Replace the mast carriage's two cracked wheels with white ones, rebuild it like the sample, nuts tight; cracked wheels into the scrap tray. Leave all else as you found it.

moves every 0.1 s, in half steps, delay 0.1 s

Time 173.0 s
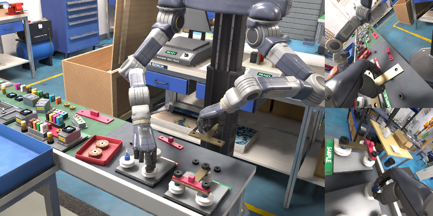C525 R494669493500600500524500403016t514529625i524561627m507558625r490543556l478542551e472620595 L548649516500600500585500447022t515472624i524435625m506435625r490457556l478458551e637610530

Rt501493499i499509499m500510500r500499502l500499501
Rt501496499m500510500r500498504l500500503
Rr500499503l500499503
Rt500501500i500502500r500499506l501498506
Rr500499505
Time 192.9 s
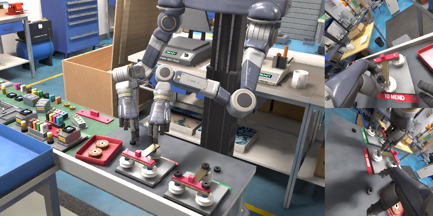C525 R475671554500600500528500404080t515500625i524593626m506596625r490540566l479540559e479642651 L498660522500600500511500599017t515468624i524435625m506437624r490457556l478458551e577628538

Rt500511500i500490500m500488500 L504508502t501487496i499509497
Rt500510500i500491500m500488500 L503508501
Rt500513500i500490500m500488500 L503508501
Rt500512500i500490500m500488500 L503508501
Rt500510500i500490500m500488500
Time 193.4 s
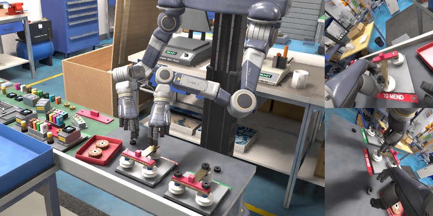C525 R475671554500600500528500404050t515516625i524580626m506581625r490540566l479540559e479642651 L498662522500600500511500599017t515469624i524435625m506437624r490457556l478458551e577629538

Rt500499500i500499500m500499500
Rt500504499i500496499m500497499r500500499l500500499
Rt500502500i500495500m500496500r500499500l500499500
Rt500503499i500496499m500497499r500500499
Rt501507499i500495499m500495499r500500498l500500499
Rt500502500i500498500m500499500r500501500l500500501
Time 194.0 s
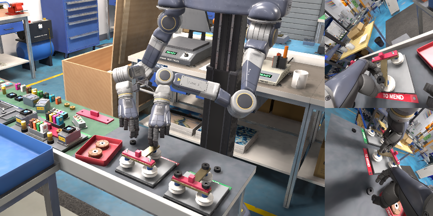C525 R475671554500600500528500404035t515522624i524572625m506572625r490540565l479539559e479642651 L498662522500600500511500599017t515469624i524435625m506437624r490457556l478458551e578629538

Rt500506499i500496500m500497500r500500499l500500499 L503498501t503487497
Rt500497501i500502501m500502501r500500501l500500501
Rt500504500i500498500m500498500
Rt500497500i500501500m500500501r500500501
Rt500499500m500499500
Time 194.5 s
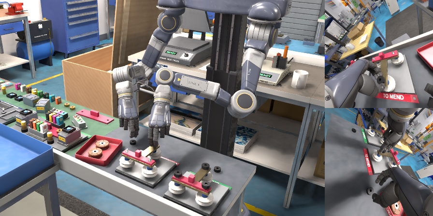C525 R475671554500600500528500404030t515525624i524570625m506571625r490540565l478539559e479642651 L498662522500600500511500599018t515469625i524435625m506437624r490457556l478458551e578629538

R503508501i500501500 L503500501500528500500
R503522501 L502500499500570500500e562504482
R503534501 L499498498500598500500
R503538501 L500498500500604500500e581494475
R503536501 L500498500499578503500t502485495m500503499
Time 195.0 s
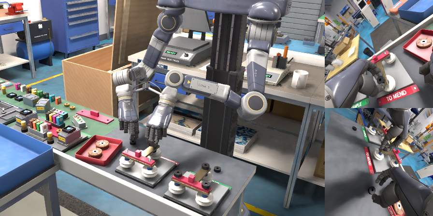C525 R475677554500600500528500404032t515523624i524570625m506570625r490540566l478539560e483644651 L498662521501600500562499579018t515469625i524436625m506438624r490457556l478458551e593629534

R500528500 L500498500499534503500
R499516503
R499506503 L499498503500500500500
hold
hold
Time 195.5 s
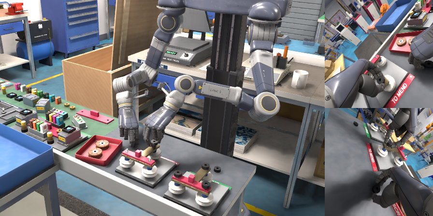C525 R475682554500600500528500404032t515523624i524570625m506570625r490540566l478539560e485644652 L498662521500600500579500561018t515469624i524436625m506437624r490457556l478458551e596629533

Lt501487496
Lt501494498i499504499m500502499
Lt500501500i500499500m500499500
Lt500501500i500498500m500498500
L501498502t500502500i500497500m500497500
Lt500503500i500496500m500496500
Lt501506500i500496500m500495500r500501502l500501502
Lt500505500r500501504l501502503
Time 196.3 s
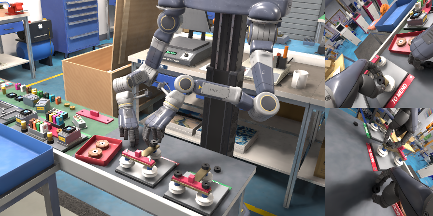C525 R475682554500600500528500404032t515523624i524570625m506570625r490540566l478539560e485644652 L498662521500600500579500561029t515475625i523430625m506432625r490458557l478459552e596629533

Lm500497501r501503505l501502506
Lr500501506l500501503
Lr500500504
L489502505r500499503l500500502
L469506508r500500502
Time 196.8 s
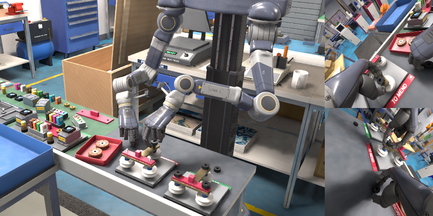C525 R475682554500600500528500404032t515523624i524570625m506570625r490540566l478539560e485644652 L497662522500600500579500561032t515477624i524430625m506430625r490459564l478460556e595629533

L481504493r500500502
L516502466t500499500l501500502
L541500467r500500501
L552500493t496493499
L526500533e519512512
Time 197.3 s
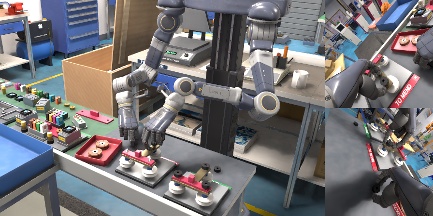C525 R475682554500600500528500404032t515523624i524570625m506570625r490540566l478539560e485644652 L501663518500600500579500561033t515478625i524430625m506430625r490459566l479460559e599630534

L482498558t500499500e478502502
L456498542i500501500e455490493
L452498502i500504500
L475496475i500501500
L510496475
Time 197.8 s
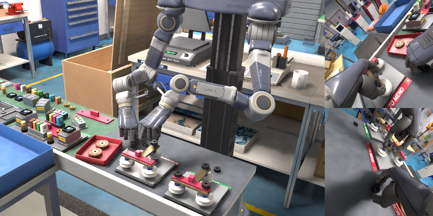C525 R474682554500600500528500404032t515523624i524570625m506570625r490540566l478539560e485644652 L494663522500600500579500561033t517478625i523430625m506430626r490459566l479460559e592628533

L528498473
L523500465
L503498463t495496499
L481498467t495493499
L469500484t497493499
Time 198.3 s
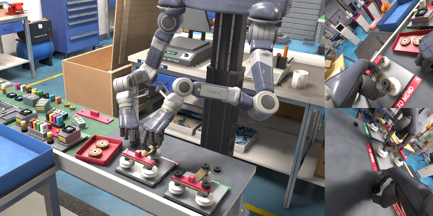C525 R475682554500600500528500404032t515523624i524570625m506570625r490540566l478539560e485644651 L495663514500600500579500561036t513481625i523430625m506430626r490459566l479460559e594627532

L464498503t500493499
L472496523t503494499
L484498538e484498501
L503500543t506501500e499504503
L522502536t506506501
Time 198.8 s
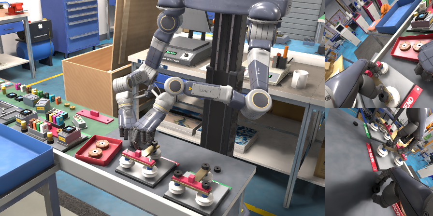C525 R475682554500600500528500404032t515523624i524570625m506570625r490540566l478539560e485644652 L490662520500600500579500561022t515467622i523430625m506430626r490459566l479460559e588626531

L536502520t504509502
L542502499t500511502
L535502480t497510502
L524502463t494509502
L505502459t492503501
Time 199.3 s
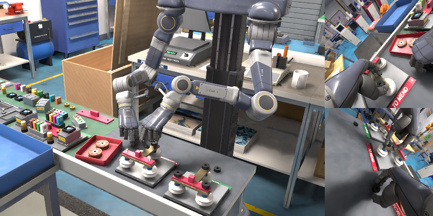C525 R475682554500600500528500404032t515523624i524570625m506570625r490540566l478539560e485644652 L497663518500600500579500561038t520483625i523430625m506430626r490459566l479460559e595628533

L485500465t493498500
L470498483t495494499
L465498505t498493499
L473496524t502492499
L484498538t506493500
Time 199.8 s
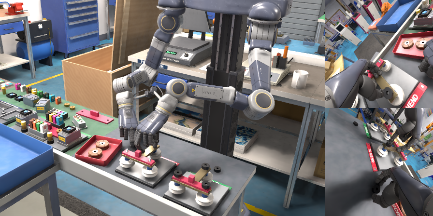C525 R475682554500600500528500404032t515523624i524570625m506570625r490540566l478539560e485644651 L490663515500600500579500561029t507474623i523430625m506430626r490459566l479460559e589626531

L501500547t509497500e499504506
L523504547t509504501
L541506517t507509502
L551504472t502512502
L555502468t498510502
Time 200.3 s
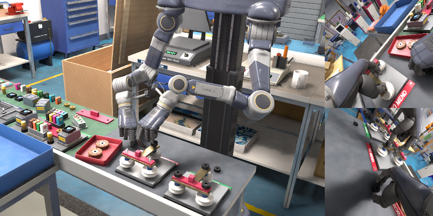C525 R474682555500600500528500404032t515523624i524570625m506570625r490540566l478539560e485644652 L495663520499600500580500561030t526475624i523430625m506430626r490459566l479460559e594628533

L557502490t493507501
L527502528t491500500e521512511
L484500557t496498500
R500498504 L458500545t496497500
L454500505t499497500
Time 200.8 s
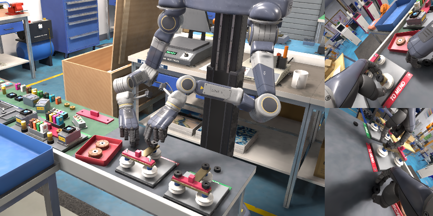C525 R475682554500600500528500404032t515523624i524570625m506570625r490540566l478539560e485644651 L497663525500600500579500561036t515479625i523429625m506428626r490459566l479460559e595630534

L480498468
L519498448
L533500455
Lt494494499
L506500494t496493499
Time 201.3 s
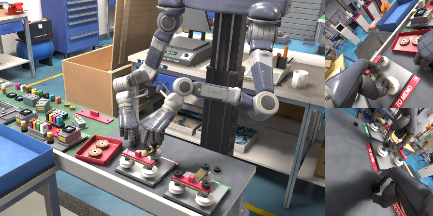C525 R475682554500600500528500404032t515523624i524570625m506570625r490540566l478539560e485644652 L498663516500600500579500561034t515479625i523430625m506430626r490459566l479460559e596629533

Lt499498499
hold
Lt501501500
hold
hold
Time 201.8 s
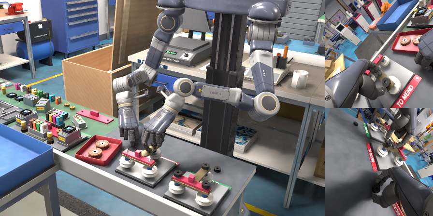C525 R475682554500600500528500404032t515523624i524570625m506570625r490540566l478539560e485644652 L498663516500600500579500561032t514477624i523430625m506430626r490459566l479460559e596629533

hold
L505498504
L521498515e518504503
L534498528
L508498547
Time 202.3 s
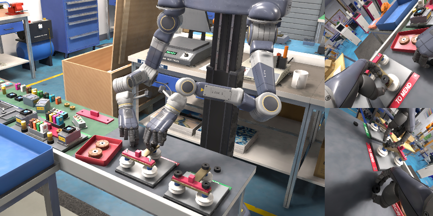C525 R475682554500600500528500404032t515523624i524570625m506570625r490540566l478539560e485644652 L502663519500600500579500561032t515477624i523430625m506430626r490459566l479460559e600630534

L471500556
L453500530
L460500490i500503500
L495498458
L530498453e530494491
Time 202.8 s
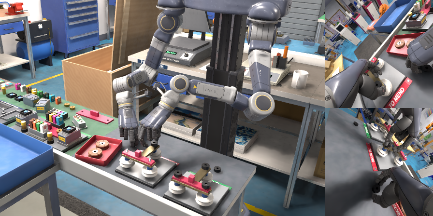C525 R474682554500600500528500404032t515523624i524570625m506570625r490540566l478539560e485644652 L495663520500600500579500561036t519481625i524430625m506430626r490459566l479460559e593629533

L548498475
L545500507t495495500
L509502544t499498500
L470498557
L452500533
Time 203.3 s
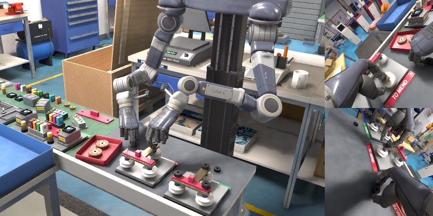C525 R475682554500600500528500404032t515523624i524570625m506570625r490540566l478539560e485644652 L497663525500600500579500561034t515477625i524429626m506427626r490459566l479460559e596631535

L461500491m501503499
L497498457e498484482
L530498450e529492489
L550498474
L548498505t491496499
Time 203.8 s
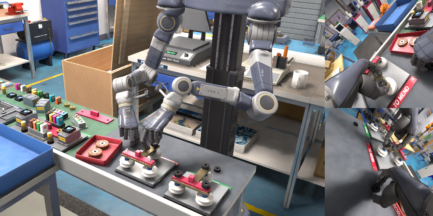C525 R475682554500600500528500404032t515523624i524570625m506570625r490540566l478539560e485644652 L499663518500600500579500561034t518479625i524430625m506429625r490459566l479460559e597629533

L509500544
L469500555t499500500
L451500535t501501500
L460498492
L493498459e498484482
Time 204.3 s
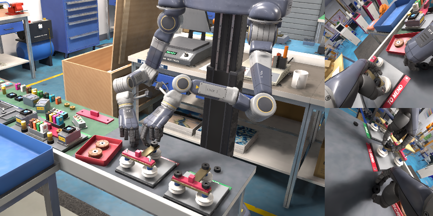C525 R475682554500600500528500404032t515523624i524570625m506570625r490540566l478539560e485644652 L494663523500600500579500561033t515477624i524430625m506429625r490459566l479460559e592629534

L530498450e530494491
L551498472t497498500e544508506
L548498508t492495500e538516516
L509500544t497497500e503512512
L469500555t500499500
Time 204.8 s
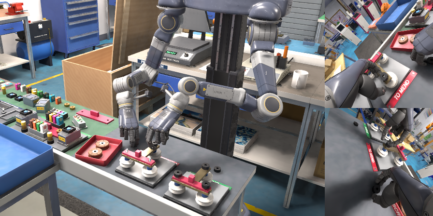C525 R475682554500600500528500404032t515523624i524570625m506570625r490540566l478539560e485644652 L502663521500600499579501562034t514477625i523427626m506429625r490459566l479460559e599631535

L451500535
L460498492
L495498458
L530498450
L550500474
